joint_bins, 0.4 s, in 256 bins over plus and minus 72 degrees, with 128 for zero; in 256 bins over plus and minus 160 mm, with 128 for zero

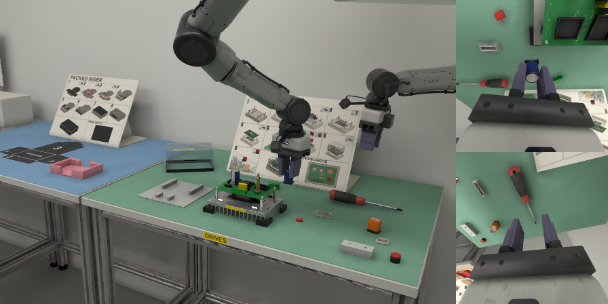R joints 17 39 -68 115 -153 80 33, 293 -148 1028, 8 6 -100, 57 -82 0, 35. L joints 51 22 -114 92 45 -59 30, 332 82 959, 1 0 -100, 87 48 1, 23. Torso joints 692. Base. Camera -701 651 1349, 90 -34 -28, -35 -94 1

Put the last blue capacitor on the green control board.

128 128 128 128 128 128 128 96 125 142 142 140 129 119 167 36 128 128 128 128
